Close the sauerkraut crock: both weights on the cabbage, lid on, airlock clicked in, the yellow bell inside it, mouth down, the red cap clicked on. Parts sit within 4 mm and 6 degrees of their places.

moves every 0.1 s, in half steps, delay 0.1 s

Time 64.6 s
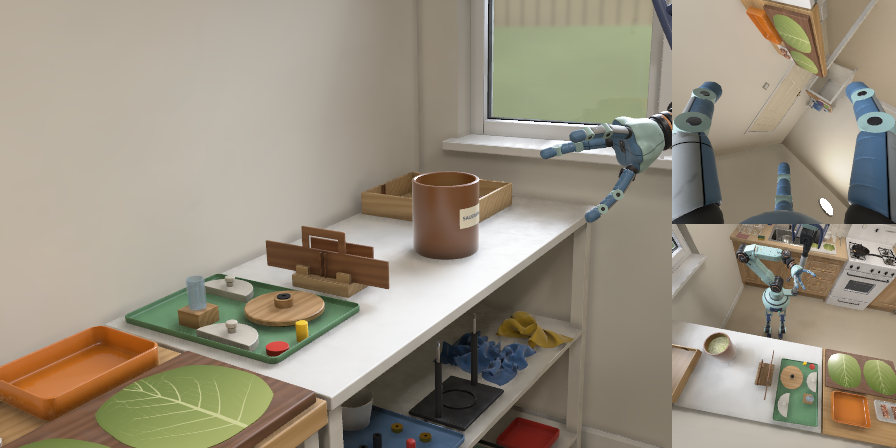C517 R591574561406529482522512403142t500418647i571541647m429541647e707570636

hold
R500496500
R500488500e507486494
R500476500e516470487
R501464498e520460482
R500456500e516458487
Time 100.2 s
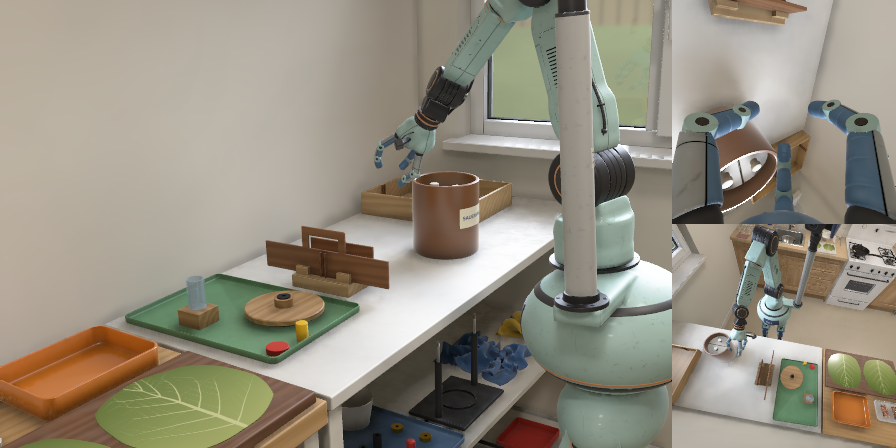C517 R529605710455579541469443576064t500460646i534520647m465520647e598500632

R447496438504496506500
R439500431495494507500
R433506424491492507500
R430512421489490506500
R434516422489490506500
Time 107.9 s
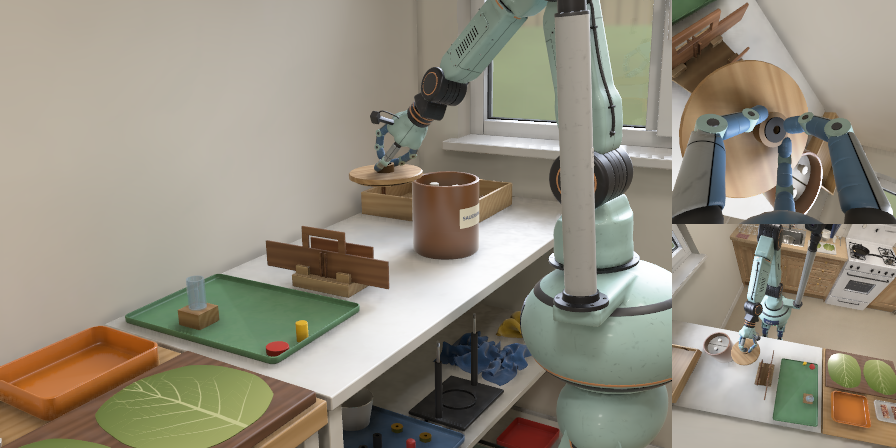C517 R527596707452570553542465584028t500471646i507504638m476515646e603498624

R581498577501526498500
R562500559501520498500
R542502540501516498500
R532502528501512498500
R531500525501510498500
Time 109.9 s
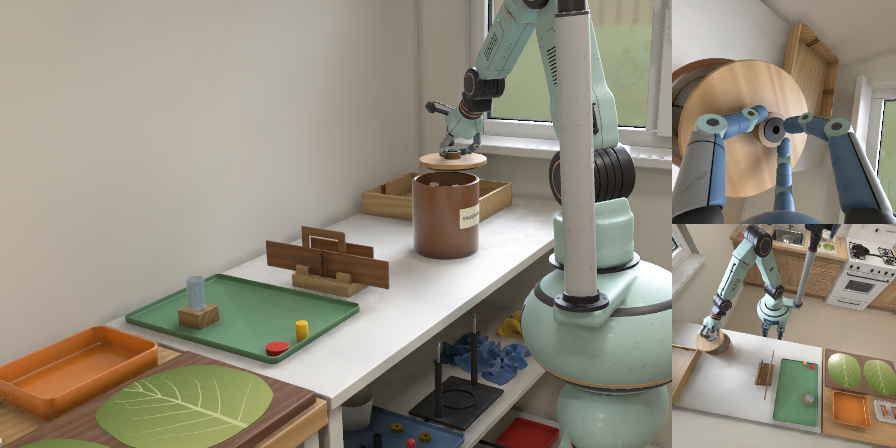C517 R570600748480571568574465558029t500470646i507504638m475514646e602502640

hold
hold
hold
R500498500
R500498500500500500500
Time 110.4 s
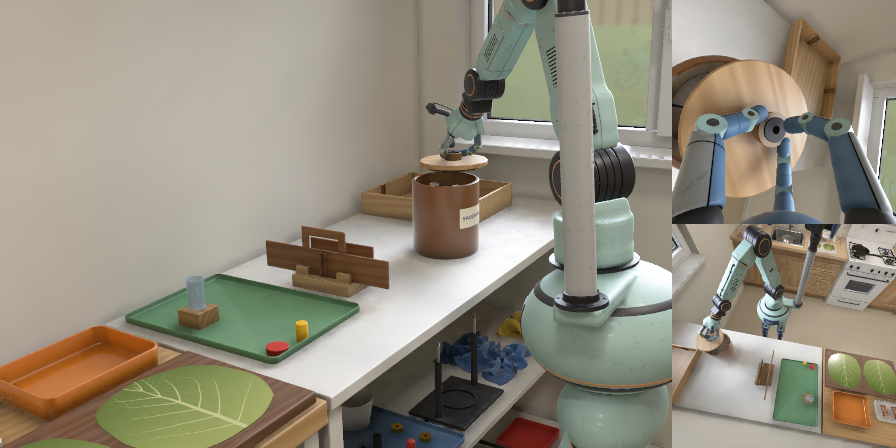C517 R570601748480571568574465558029t500470646i507504638m475514646e602502641

R498502495502498501500
R493506491
R487510484504496501500
R480512479504494501500
R478512478502494501500
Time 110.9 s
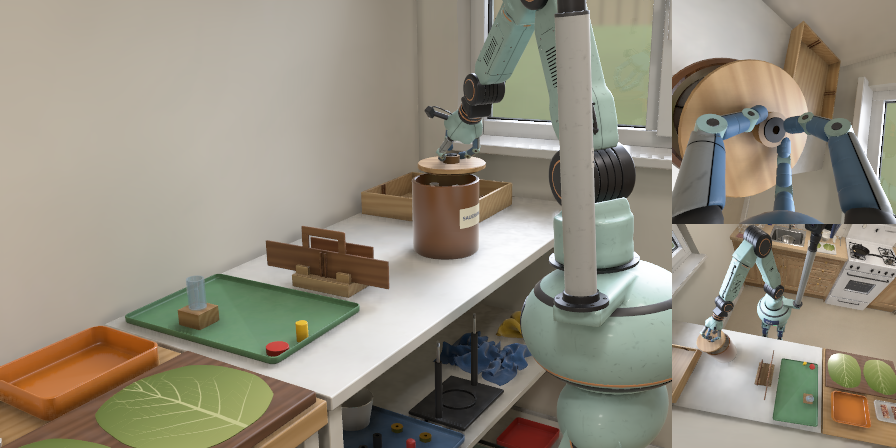C517 R567603745478569569572464559029t500470646i507504638m475514646e601502640

R482514480500494500500
R486516486500494500500
R491516490
R495514496
R499514497
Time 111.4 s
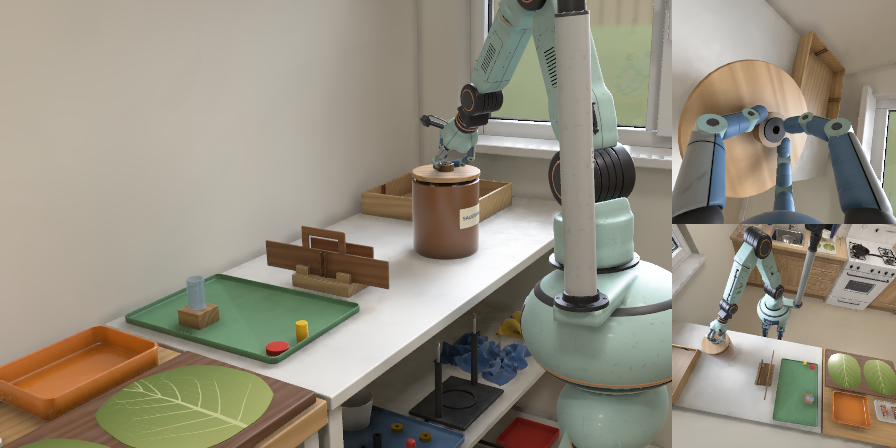C517 R564607742476569568570464562029t500470646i507504638m475514646e600502641

R500514500
R500510500
R500506500
R500506500
hold
hold
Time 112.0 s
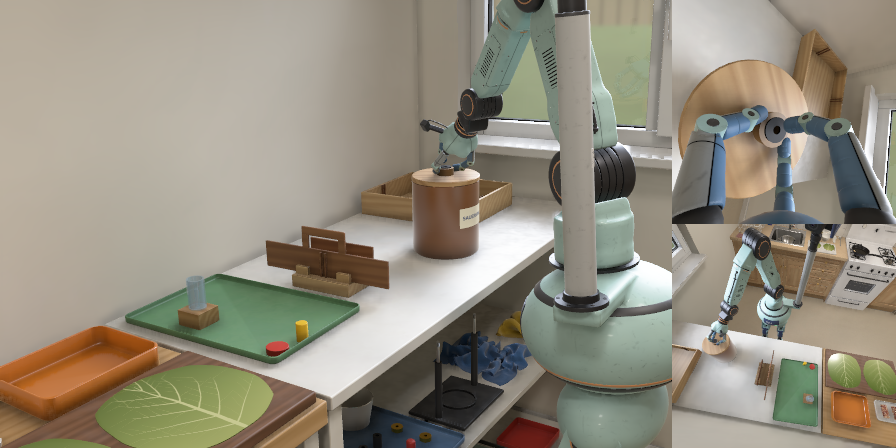C517 R564609742475569568570464561028t500470646i507504638m475515646e599503643

R500504500501500498500t500512496m511486494
Rt500503499m503495499
Rt500499500i501501500m499500500
Rt500496500i503502500m497501500
Rt500495500i507504502m495502500
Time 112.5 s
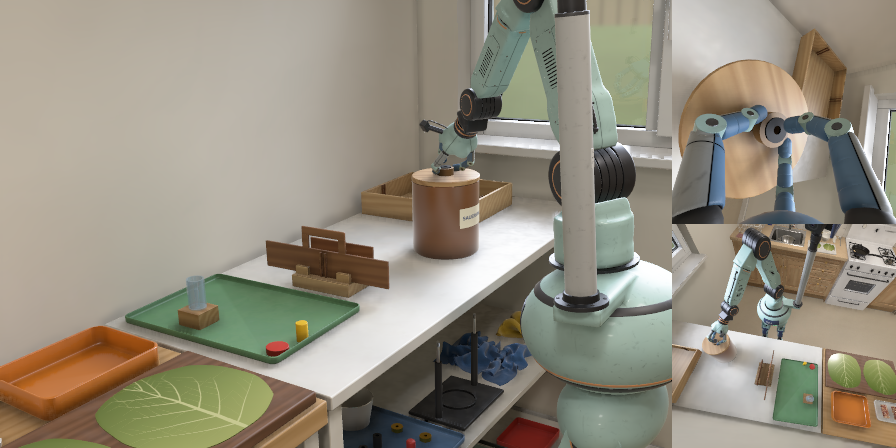C517 R564610742476569569570463561032t500468646i508505638m474517646e599503643

Rt500491500i518510506m491504500
Rt500491500i520511507m494503500
Rt500491500i517509505m497501500
Rt500492501i511506503
Rt500493501
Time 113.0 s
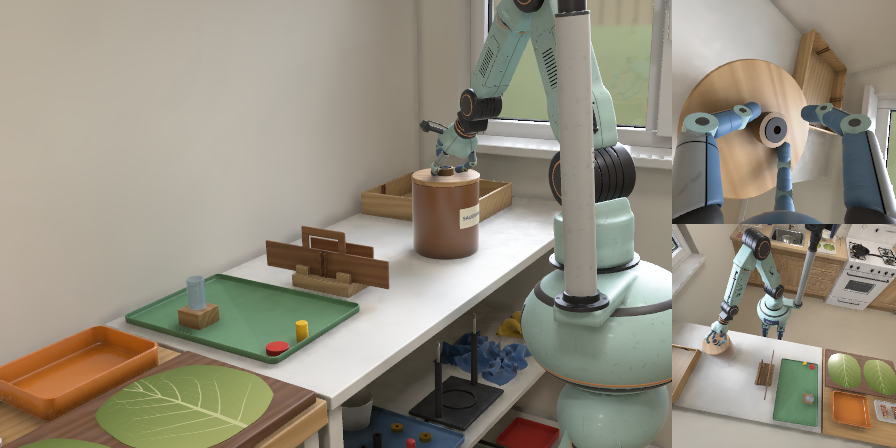C517 R564609742476569569570463561058t500461645i529517645m467519646e599503643

R500502500
hold
R500502500500500500500t500494501i501501500
hold
Rt500494502
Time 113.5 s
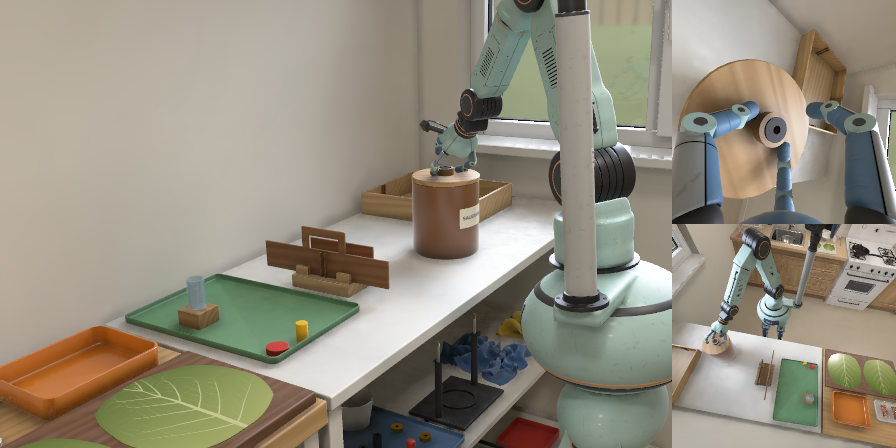C517 R564609742476569569570464561061t500460646i532519646m467519646e599503643

hold
R501498498
R498494495t500501501m501499500
R492488488498498499500t500505499i495497499m505497499
R485480479494496500500t500513497i488493497m513493497
R471474469491496501500t500518495i480488493m520488493
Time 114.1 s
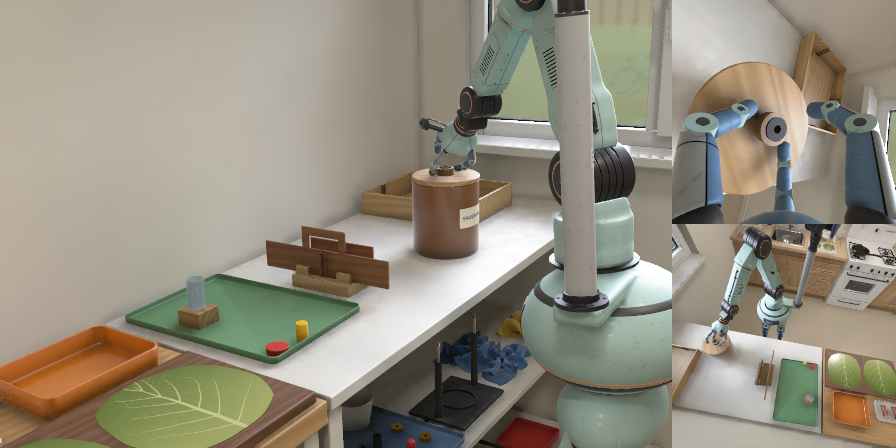C517 R563608741475569568570464562060t500459647i532519646m468518646e600502641

R455472461490494503500t500500501i504502501m497501501
R438472451489494506500t500494502m496498500
R422474441488492508500m494489500
R409474436490490509500m503486499
R407476435490490509500m502495500
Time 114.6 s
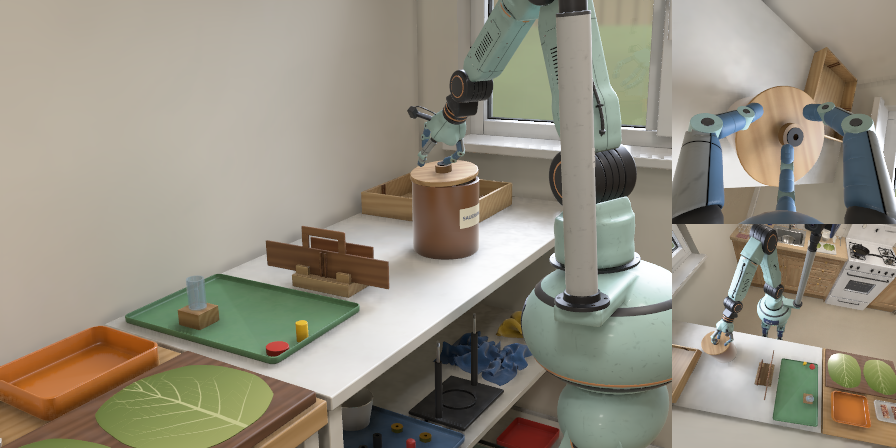C517 R552601729470574560567472568059t500464647i530517646m466523647e601499632

R412484435490490509500
R411492432491488512500m501501500
R409500431491488512500
R410508434492488510500
R409516431492488510500
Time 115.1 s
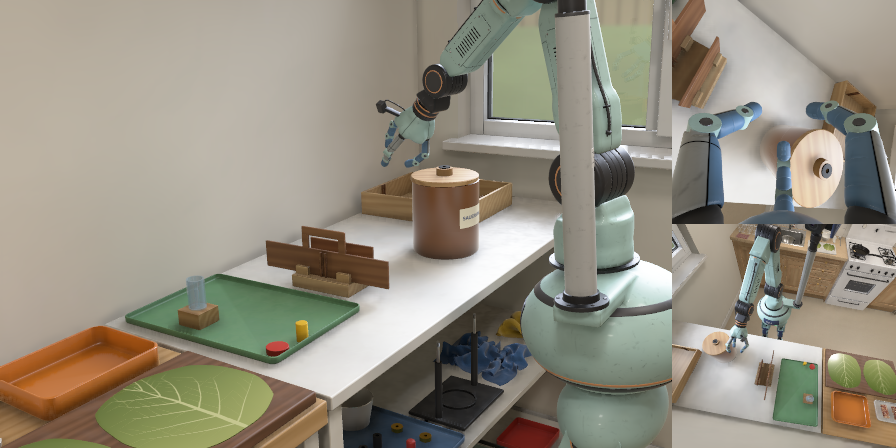C517 R526597710457575549561484577058t500463647i532518646m468518647e599499627

R413522433491490512500
R411526432489490511500
R411528432490490509500
R410530430492490510500
R412530430492490510500
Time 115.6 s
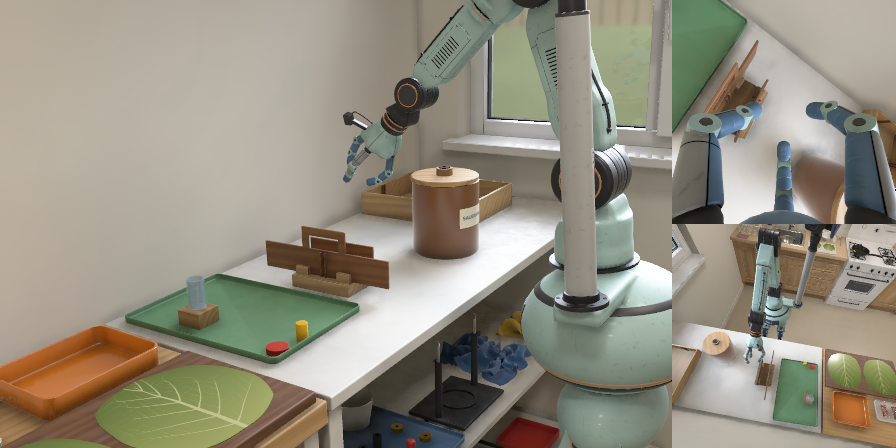C517 R503604693446575539555496584058t500463647i532518646m468518647e589502630

R412528430490492509500
R412528430490492509500
R410528430492492510500
R412528430492492510500
R413528431490494509500
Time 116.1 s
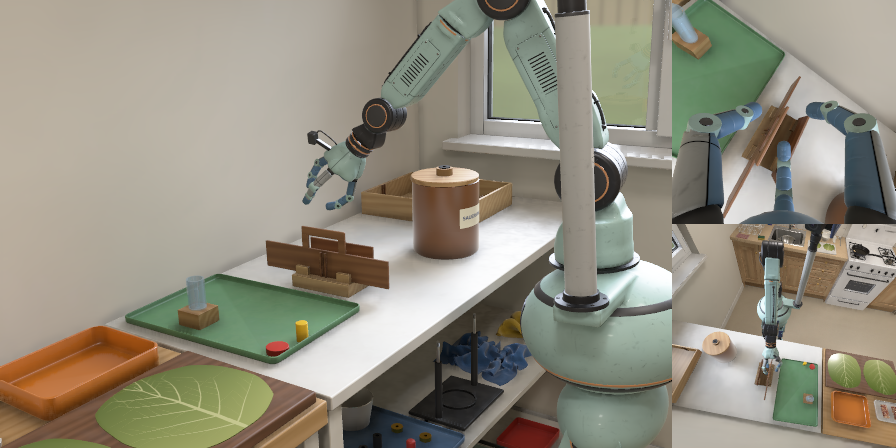C517 R481611677438573529549506587058t500463647i532518646m468518647e578506631

R413528431487494510500
R414528434489494511500
R413528431490494509500
R413528431488496508500
R413530433488498508500
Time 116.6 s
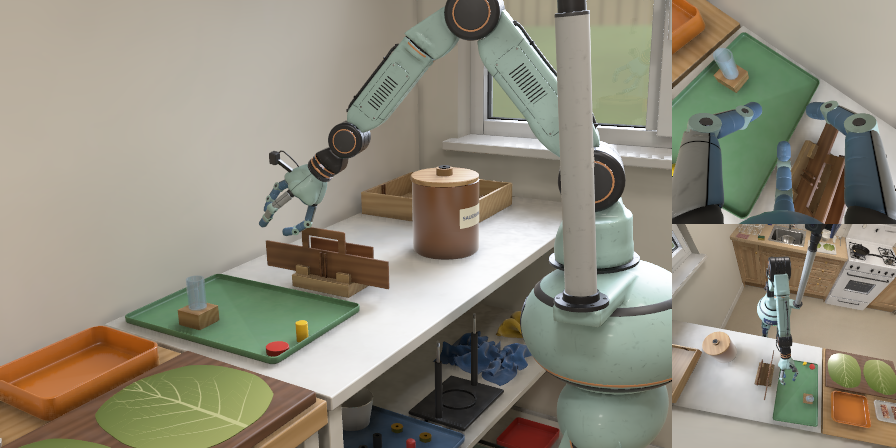C517 R458618659432571519543518588058t500463647i532518646m468518647e562515630

R416530434490498509500
R419530438490498509500
R428530443488500508500
R439528452487502506500
R451524461488502502500
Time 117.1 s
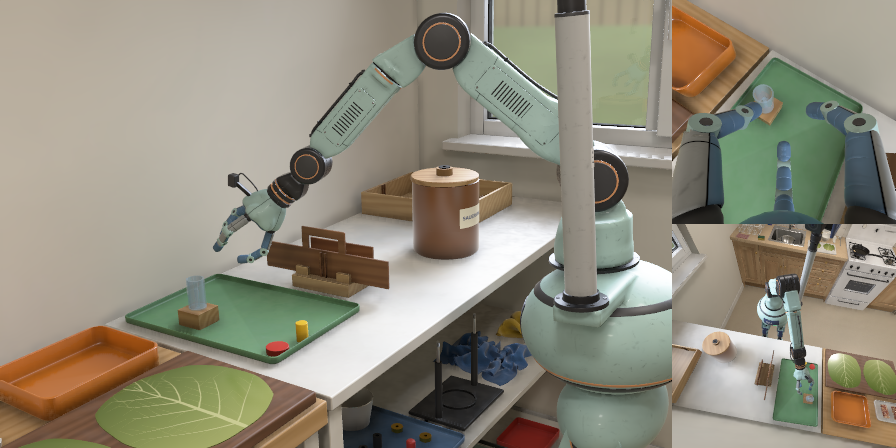C517 R434627641427567510541532586058t500463647i532518646m468518647e545530625

R462520472489502500500
R477514482492504499500
R489510489495502496500
hold
hold
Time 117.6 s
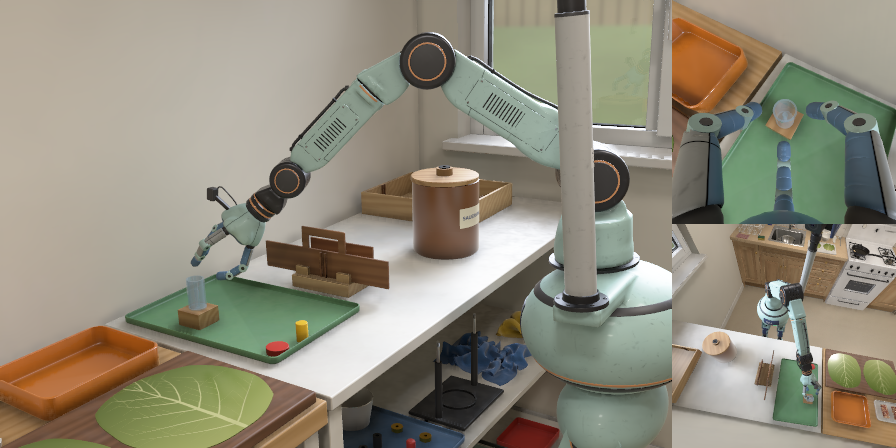C517 R427631635428569507543537582058t500463647i532518646m468518647e540535624

R500502500
hold
hold
hold
R497504501499500497500
R495510502499500493500
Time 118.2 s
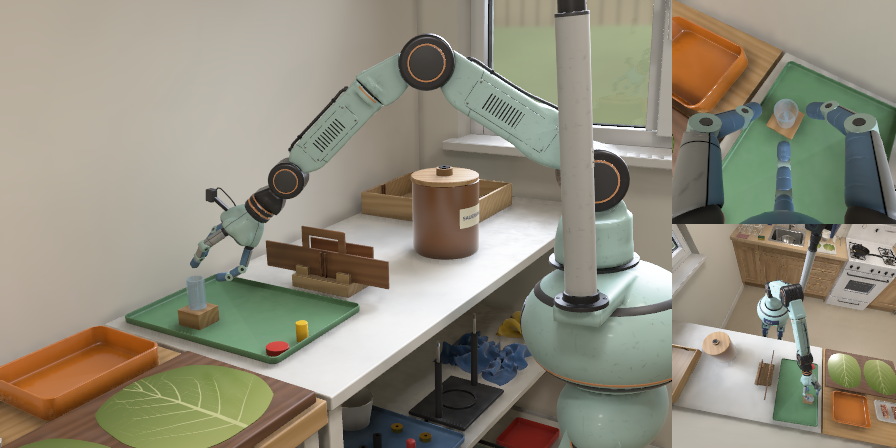C517 R427632635428569507544537582058t500463647i532518646m468518647e540535624

R488520504498500488500
R483530504497500486500
R481538503497502486500
R481536503498502488500t500505500i496498500m504498500
R486532503499500493500
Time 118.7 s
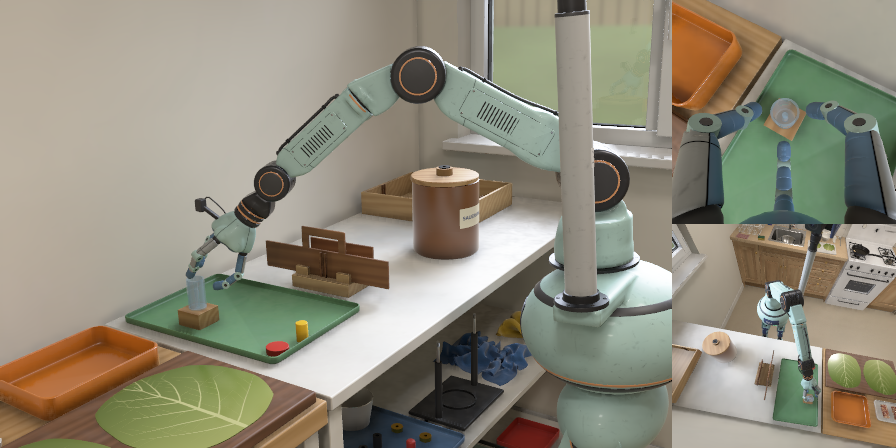C517 R424639636436577506548534581058t500463647i532518646m468518647e536542624

R490526503t500505500m504498500
R493516501t500505500i496498500m504498500
R496510500t500505500i497498500m504498500
Rt500505500i497498500m504498500
Rt500505500i497498500m504497500
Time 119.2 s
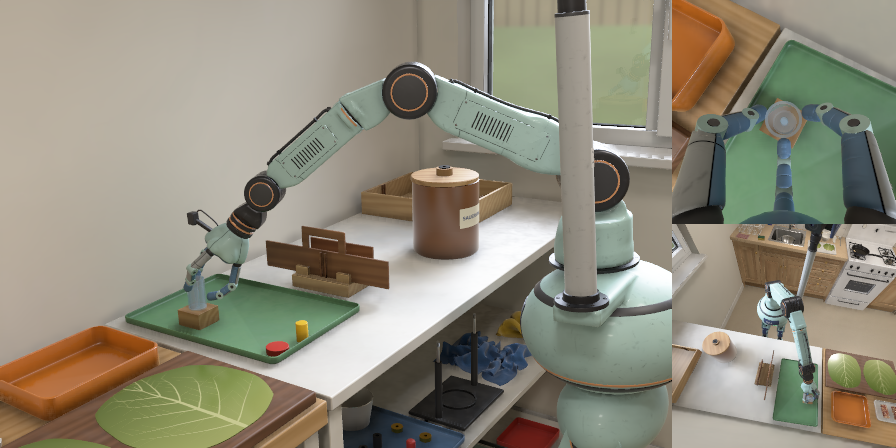C517 R421645637439579505549533581043t500471647i526515646m474515647e532548625

Rt500506500i496498500m504497500
Rt500500499i501500500m504497500
Rt500504499i497497499m504498499
Rt500507497i492494497m508496497
Rt500509497i490494496m508496496
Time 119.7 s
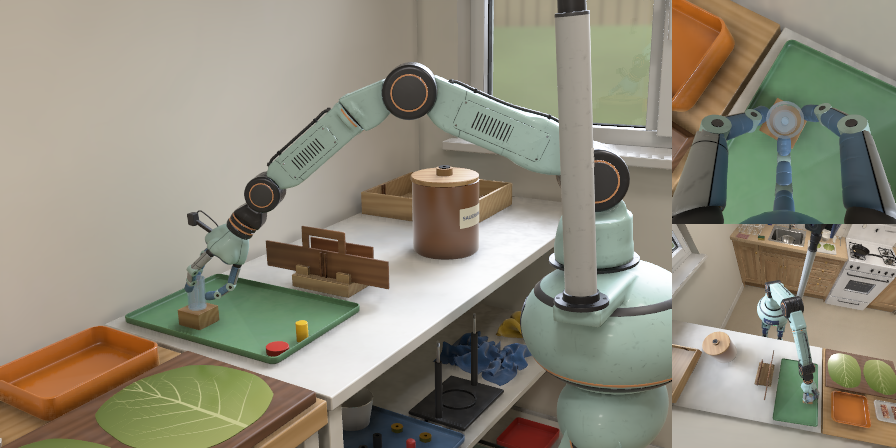C517 R421645637439579505549533581039t500474647i526515647m477513647e532548625

R500498500
R500492500m507495497
R500484500
R500478500i492493497m507496497
R504470501500502500500
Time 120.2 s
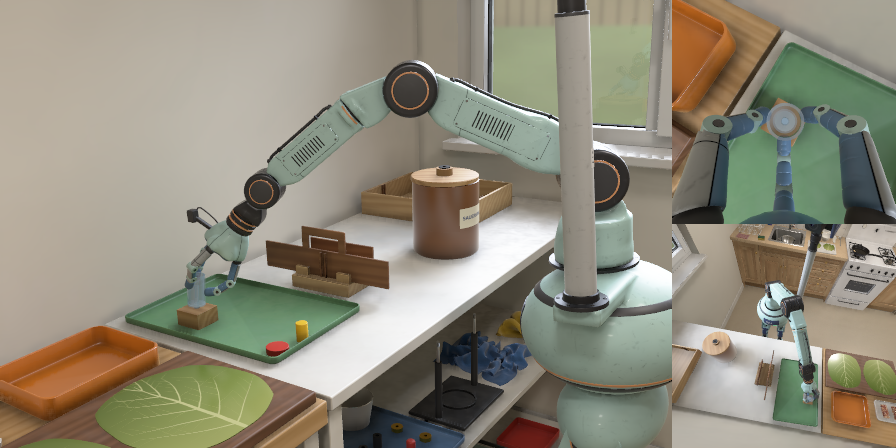C517 R421642637439579505549533581037t500475646i524515646m478513646e533547625

R510460506t500508497m508496497
R521448513500502500500i492492497
R529438520500504500500
R536430527501506498500i491492496
R547426534501506498500t500509497i490492496
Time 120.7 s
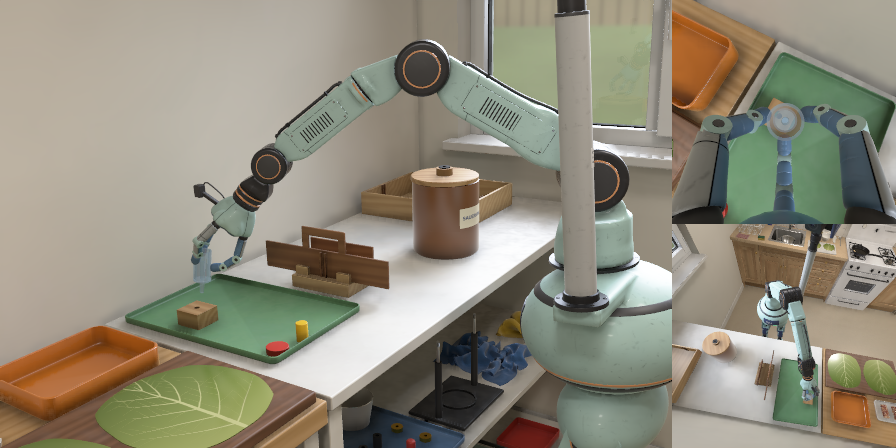C517 R426629640439579507551533579036t500475646i524515646m479513646e538538625

R554424539500506500500i489491495m508495496
R557420540500508500500t500510496
R560418543501510498500i489490495
R562418544501510498500
R562420544499510497500
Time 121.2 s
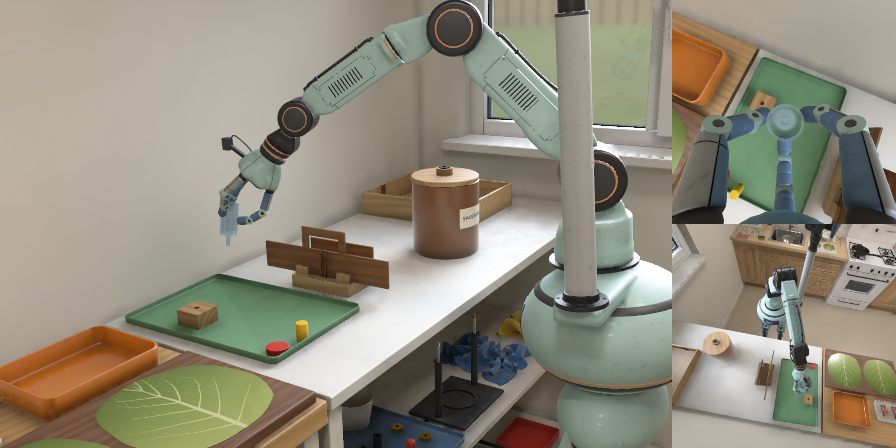C517 R444605652439578512557533575035t500475646i524515646m480512645e558518628

R564422545498510499500
R567432548500512500500
R571446550501514498500
R574458553501514498500
R578468557501516498500
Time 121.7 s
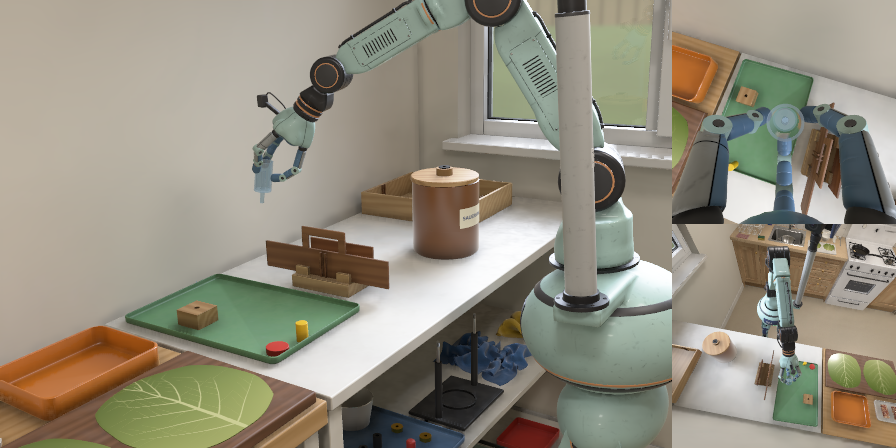C517 R460589664441578518565533569035t500475646i524514646m480512645e573508628

R584480559501518498500
R590488562500520500500
R591494564500520500500
R587496563501520498500
R591496564501522498500i489489495m507495498
